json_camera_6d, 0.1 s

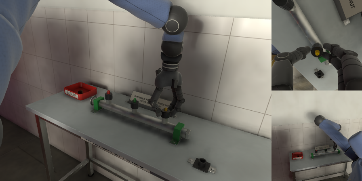R 121 84 794, -3 92 40, 92 -12 36, 35, tips 0 -30 177, 15 28 178, -15 28 178. Base. Camera 1293, 4 -92 -40
{"arm": {"position": [0.121, 0.084, 0.794], "rotation": [-0.382, -0.379, 0.843, 0.923, -0.124, 0.363], "gripper": 0.035, "thumb": [0.000, -0.030, 0.177], "index": [0.015, 0.028, 0.178], "middle": [-0.015, 0.028, 0.178]}, "base": [0.000, 0.000, 0.000]}

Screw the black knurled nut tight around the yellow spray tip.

{"arm": {"position": [0.122, 0.085, 0.793], "rotation": [-0.642, -0.325, 0.694, 0.766, -0.231, 0.600], "gripper": 0.035, "thumb": [0.000, -0.030, 0.177], "index": [0.015, 0.027, 0.178], "middle": [-0.015, 0.028, 0.178]}, "base": [0.000, 0.000, 0.000]}
